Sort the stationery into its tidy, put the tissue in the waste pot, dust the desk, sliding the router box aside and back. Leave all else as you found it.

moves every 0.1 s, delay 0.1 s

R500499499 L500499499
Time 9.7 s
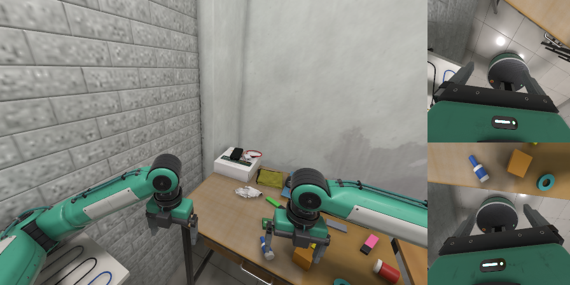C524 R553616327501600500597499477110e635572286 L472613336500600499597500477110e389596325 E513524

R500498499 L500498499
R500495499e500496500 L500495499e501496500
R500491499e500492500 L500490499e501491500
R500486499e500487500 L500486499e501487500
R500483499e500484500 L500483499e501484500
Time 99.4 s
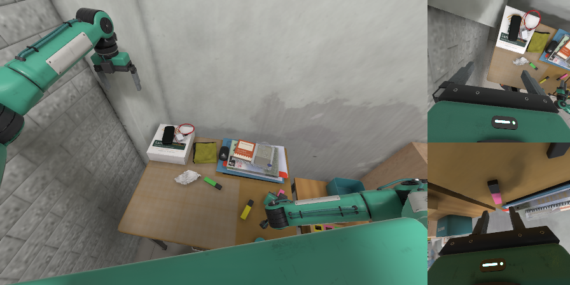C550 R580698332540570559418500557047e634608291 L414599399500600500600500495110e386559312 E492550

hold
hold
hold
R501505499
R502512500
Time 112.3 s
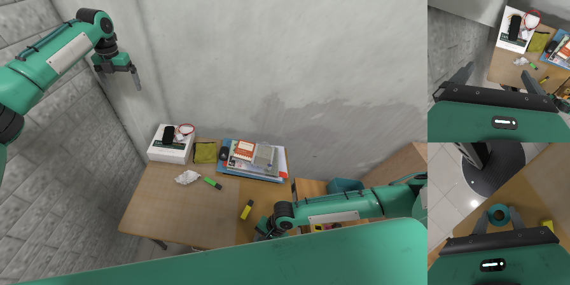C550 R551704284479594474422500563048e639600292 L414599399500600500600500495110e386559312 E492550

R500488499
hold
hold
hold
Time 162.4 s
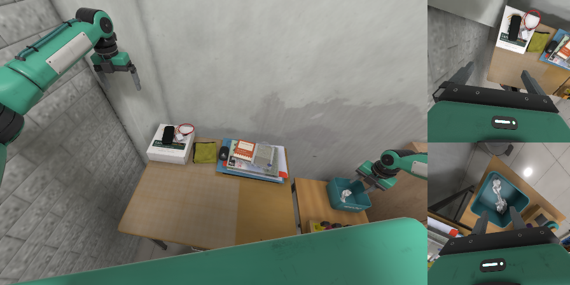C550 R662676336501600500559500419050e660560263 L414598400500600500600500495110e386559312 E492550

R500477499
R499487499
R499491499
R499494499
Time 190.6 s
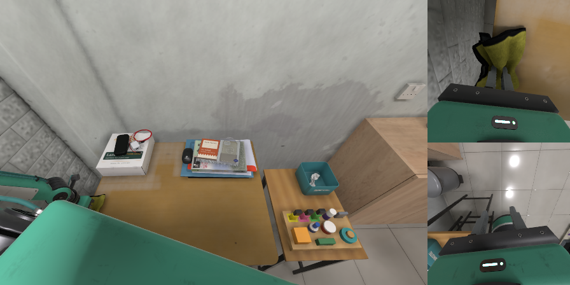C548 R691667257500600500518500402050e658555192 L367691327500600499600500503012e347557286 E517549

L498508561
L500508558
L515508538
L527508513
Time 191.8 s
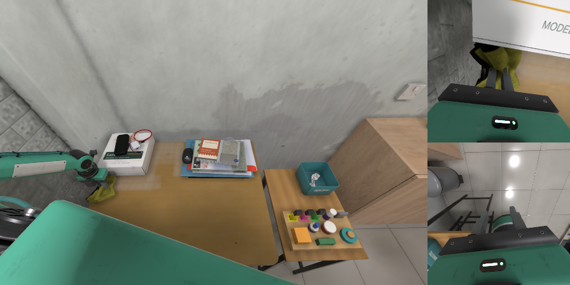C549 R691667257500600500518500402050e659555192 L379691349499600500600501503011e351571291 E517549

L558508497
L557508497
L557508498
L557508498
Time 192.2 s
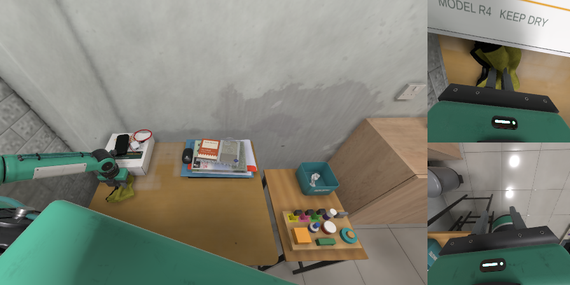C548 R691667257500600500518500402050e659555192 L398692349499600500600501503011e354579295 E517549

L557508498
L556508497500499498500
L556508496
L556508497
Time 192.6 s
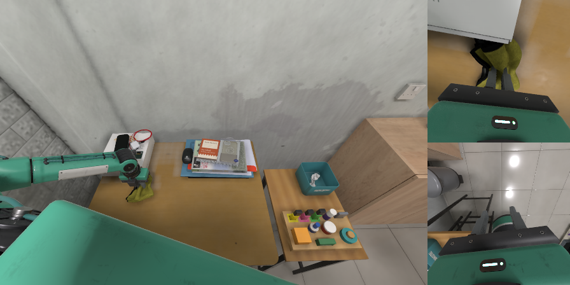C548 R691667257500600500518500402050e659555192 L421692348499600500600501503011e360590300 E517549

L557508497
L553508497
L534507497e519519512
L515507498
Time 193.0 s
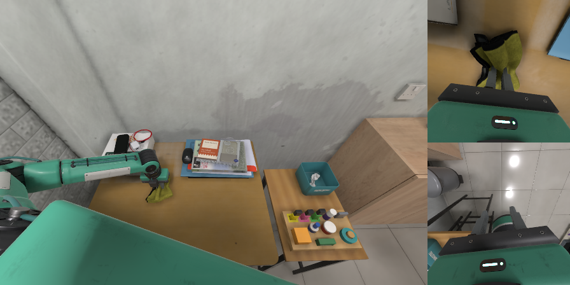C548 R691667257500600500518500402050e659555192 L442692348499600500600501503011e369601306 E517549

hold
hold
hold
hold
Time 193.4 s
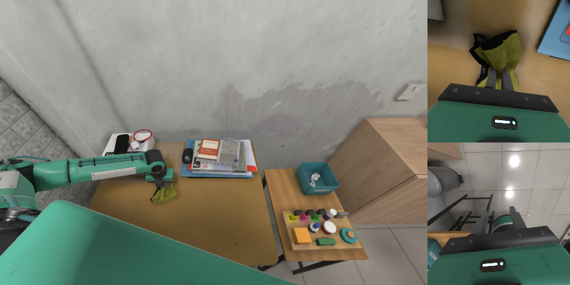C548 R691667257500600500518500402050e659555192 L443692348500600500600500503011e369601307 E517549

L501508498499500500540
L501508498500500499540
L500507498500500499540
L498506498500500500535
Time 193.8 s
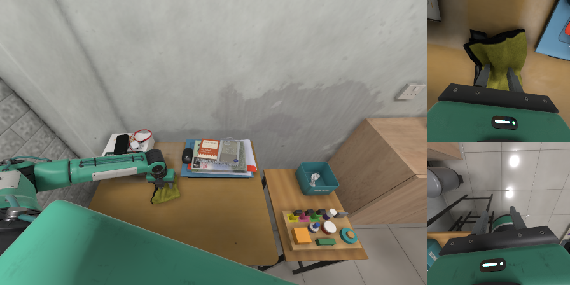C549 R691667257500600500518500402050e658555192 L444692348500600500600500503056e369601306 E517549

hold
hold
L498503498
L498493498
L494481501
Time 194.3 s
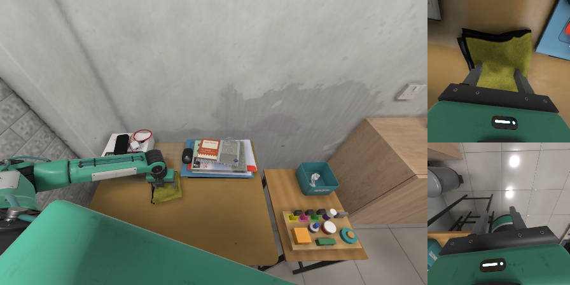C549 R691667257500600500518500402050e658555192 L444692348500600500600500503074e369600306 E517549

L486469506
L474464511500500500509
L464469516
L456475519499500500517
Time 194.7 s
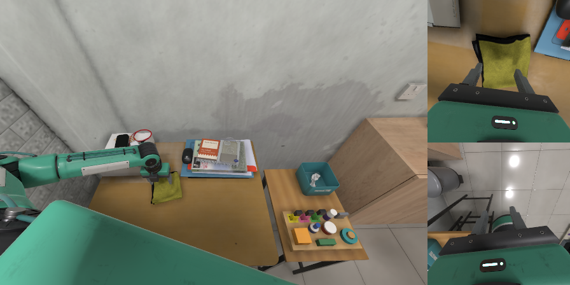C549 R691667257500600500518500402050e659554191 L434678352500600500600500503084e362590304 E517549

L453479521
L452481522500500500508
L452483522
L451485522
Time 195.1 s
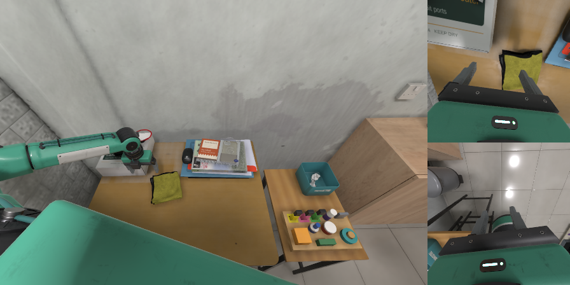C549 R691667257500600500518500402050e659554191 L418671360500600500600500503100e356579299 E517549

L451487522
L452489521
L456492519
L463495516
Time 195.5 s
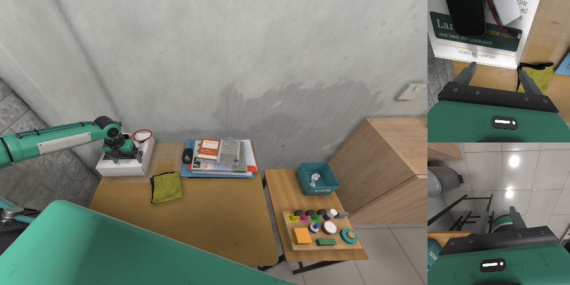C549 R691667257500600500518500402050e659554191 L398666369500600500600500503100e353573296 E517549

L475499511
L484501507
L491502503
L495502501
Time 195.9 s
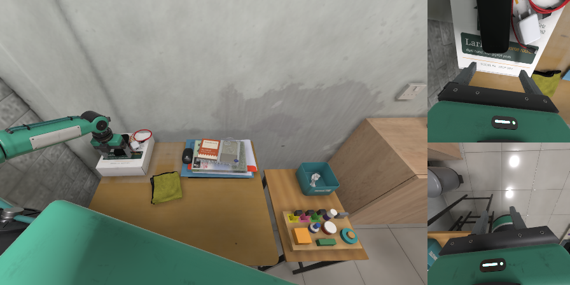C549 R692667257500600500518500402050e659554191 L388665374500600500600500503100e354573296 E517549

L498502500
hold
L499501499
hold
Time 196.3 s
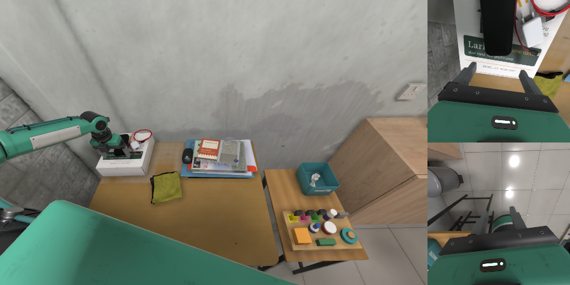C549 R691667257500600500518500402050e659554191 L387666374500600500600500503100e354573296 E517549

hold
hold
L502507499
L503515499499499500500
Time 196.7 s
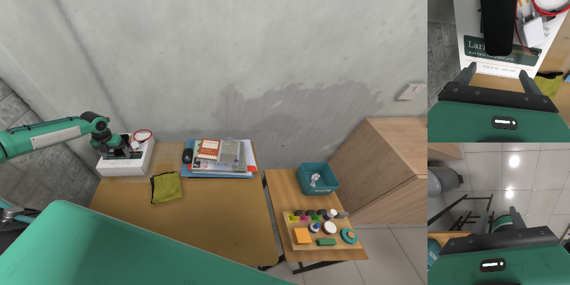C549 R691667257500600500518500402050e659554191 L388668374500600500600500503100e354574297 E517549

L503520499
L501518499500499500500
L501516499
L500512498e503504504
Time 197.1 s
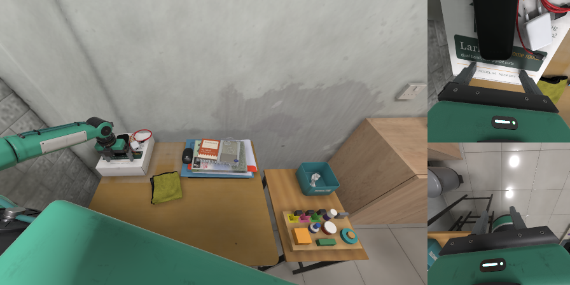C549 R691667257500600500518500402050e659554191 L388675374500600500600500504099e356578298 E517549

L500509492
L500509483
L500509469
L500509457
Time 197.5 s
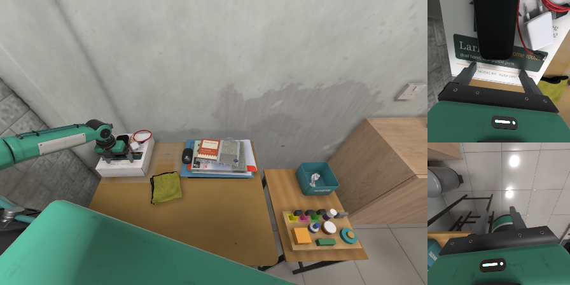C549 R691668257500600500518500402050e658555191 L388675368501600501600499505100e353575296 E517549

L500509450
L500509448
L500509448
L500509448
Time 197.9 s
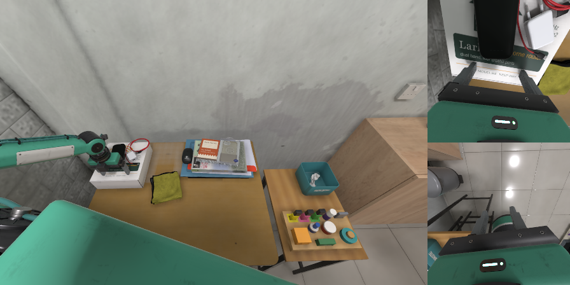C549 R691667257500600500518500402050e658555192 L389675352501600501600499505100e349564289 E517549

L500509447
L500509446
L499510446
L499510446498501500500
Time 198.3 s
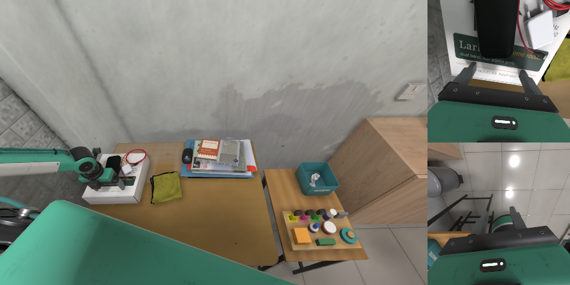C549 R691667257500600500518500402050e658555192 L390674333500600501600500505100e347553284 E517549

L499510446
L500510445
L500510446
L500510446
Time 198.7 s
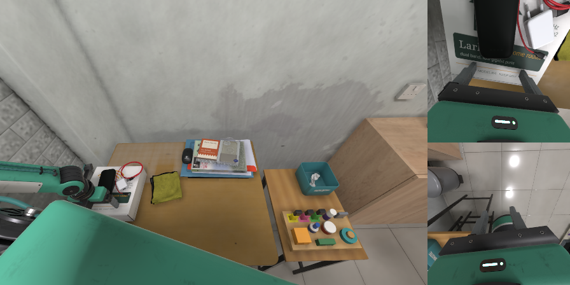C549 R691668257500600500518500402050e658555192 L390674313500600501600500504100e346544282 E517549

L500510449
L499510454e499502495
L499510464e498504496
L499510473499500500500
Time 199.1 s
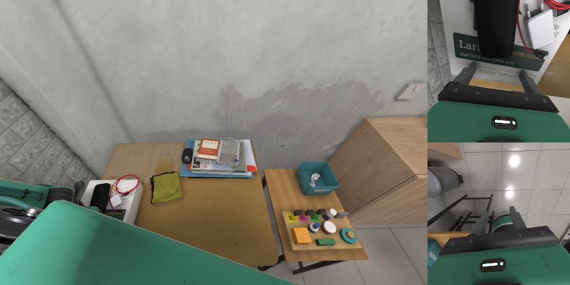C549 R691667257500600500518500402050e658555192 L390674297500600501600500505100e346540279 E517549

L499510483
L498510490
hold
hold
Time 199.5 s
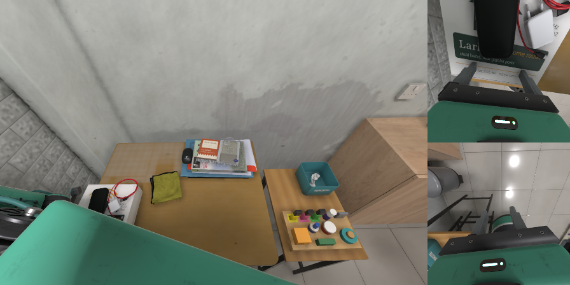C549 R691667257500600500518500402050e658555192 L391674294500600501600500504100e346540279 E517549

L498499494
L500487495
L510473504500500500500
L522464512501500500492
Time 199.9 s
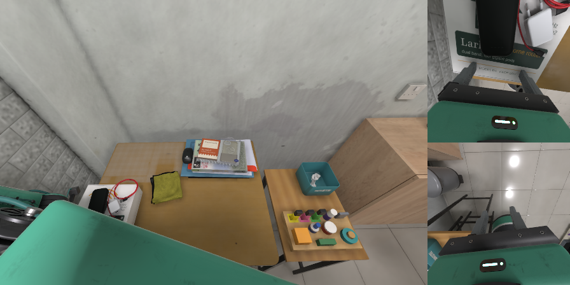C549 R692667257500600500518500402050e659554192 L393669294500600500600500505100e348535277 E517549

L533470521502500500500
L540481529502500500491
L542490535
L540496538501500500493
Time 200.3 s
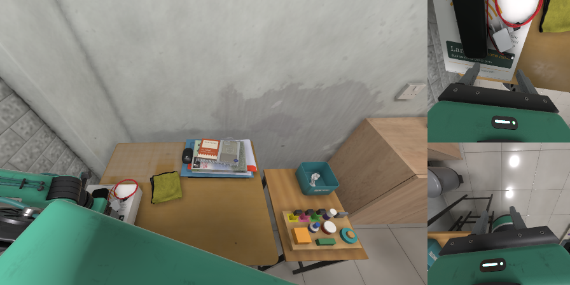C549 R691667257500600500518500402050e659555192 L408660305500600502600500504084e347540279 E517549

L539501540
L538504540
L538507541
L536510541
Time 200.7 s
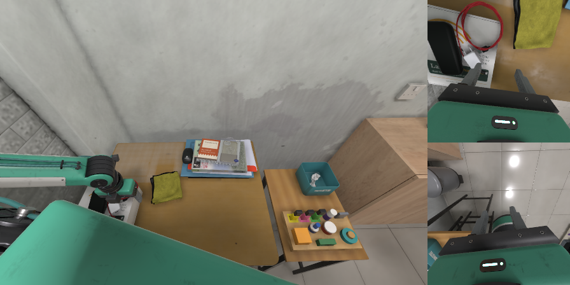C549 R691667257500600500518500402050e659555192 L424661322500600502600500504077e349564289 E517549

L535513541500500500500
L533515541499500500497
L530517538
L525519533499500500500e525535524
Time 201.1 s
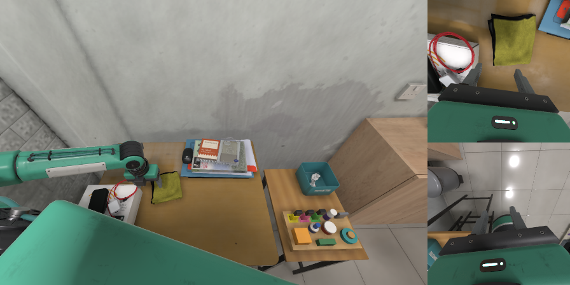C549 R691667257500600500518500402050e659554191 L438668339500600501600500503074e359586300 E517549

L517517524
L509514515
L503510506
L501507502500500499500
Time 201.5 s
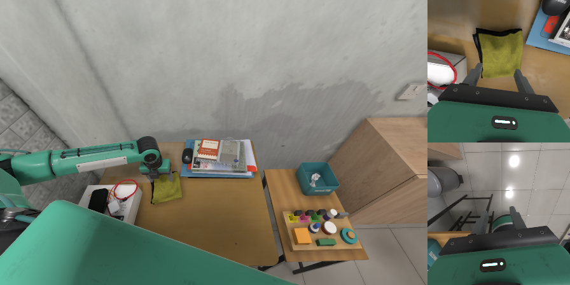C549 R691667257500600500518500402050e659554191 L443674347499600500600501503074e365593305 E517549

L500504500
L499502500
L499501500
hold
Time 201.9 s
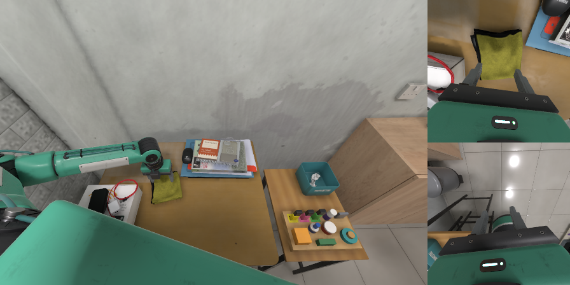C549 R691667257500600500518500402050e659554191 L444675347500600500600500503074e365594305 E517549

hold
hold
L500507499
L500516500
L500525501
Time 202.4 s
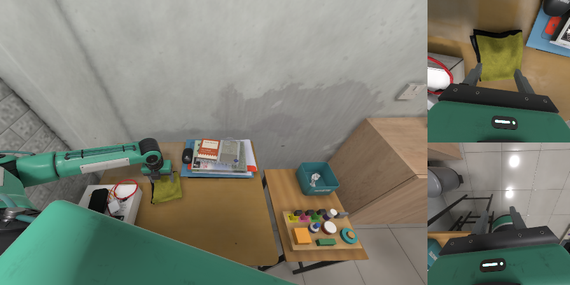C549 R691667257500600500518500402050e659554191 L444678347500600500600500503074e366596305 E517549

L499529502
L500527501
L500521500
L499517499
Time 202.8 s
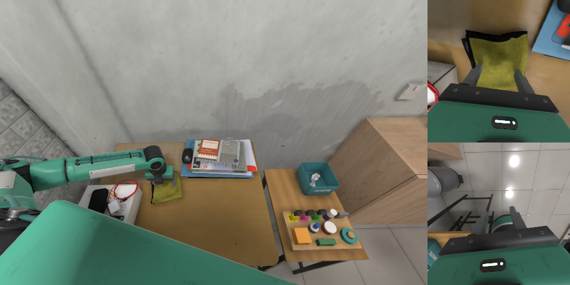C549 R691667257500600500518500402050e659554191 L444689348500600500600500503074e369601305 E517549

L499514499
L499507499
L499505499500501500490
L499505499500501500490
